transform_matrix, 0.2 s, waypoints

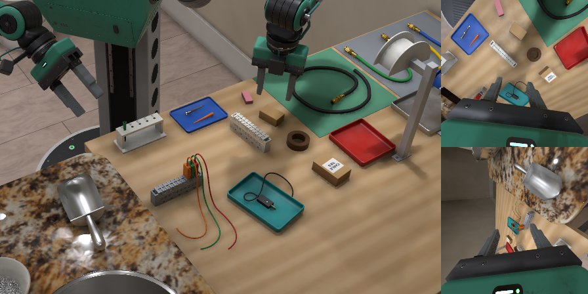R 547 172 1081, 28 77 -57, -5 -59 -81, 68. L 332 521 1036, 0 0 -100, -1 100 0, 54. Camera 1530 645 1973, -72 -14 -68, -25 97 7
right matrix: 0.959 -0.049 0.278 0.547 -0.253 -0.586 0.770 0.172 0.126 -0.809 -0.575 1.081; gripper: 0.068
left matrix: -1.000 -0.006 0.000 0.332 -0.006 1.000 -0.003 0.521 0.000 -0.003 -1.000 1.036; gripper: 0.054

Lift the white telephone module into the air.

right matrix: 0.950 -0.015 0.313 0.538 -0.302 -0.309 0.902 0.193 0.083 -0.951 -0.298 1.064
left matrix: -1.000 -0.007 -0.004 0.317 -0.007 1.000 -0.001 0.532 0.004 -0.001 -1.000 0.984
